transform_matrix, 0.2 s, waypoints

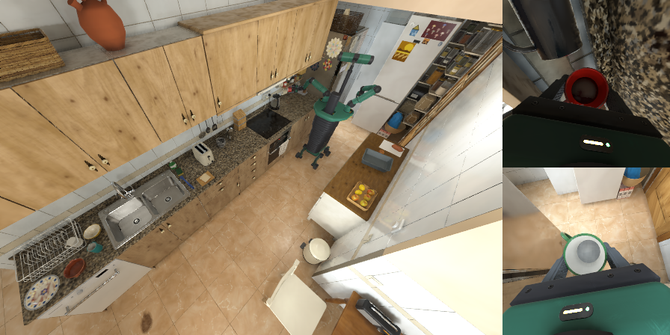R 512 -169 222, 54 3 -84, 8 -100 2, 72. L 133 893 115, -29 89 -36, -49 -46 -74, 79. Base. Camera -2478 -706 1690, 43 43 -80, 70 -71 0
right matrix: 0.835 0.081 0.544 0.512 0.076 -0.997 0.031 -0.169 0.545 0.015 -0.839 0.222; gripper: 0.072
left matrix: 0.824 -0.486 -0.292 0.133 0.041 -0.463 0.885 0.893 -0.566 -0.741 -0.362 0.115; gripper: 0.079
base: 0.000 0.000 0.000

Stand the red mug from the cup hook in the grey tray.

right matrix: 0.835 0.081 0.545 0.512 0.076 -0.997 0.031 -0.169 0.546 0.016 -0.838 0.223; gripper: 0.063
left matrix: 0.824 -0.486 -0.292 0.133 0.040 -0.464 0.885 0.893 -0.566 -0.740 -0.363 0.118; gripper: 0.069
